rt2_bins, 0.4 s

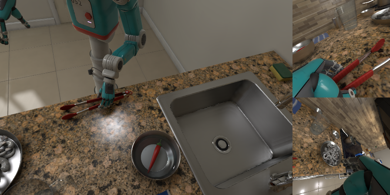R 362 11 305, 0 0 -100, 100 0 0, 63, tips 10 -8 81, 14 69 82, 3 70 83, -8 70 80, -19 69 68. L 312 193 24, 34 -37 -87, -74 -67 0, 30, tips 11 -8 81, 13 -49 82, 3 -47 82, -8 -46 80, -19 -43 72. Camera 612 463 632, -55 -16 -82, -40 91 9

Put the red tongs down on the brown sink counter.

0 128 128 128 128 128 128 0 128 128 128 128 128 128 128 128 128 128 128 128 128 128 128 128 129 125 128 128 128 194 128 128 128 128 128 128 128 128 128 128 128 128 128 128 128
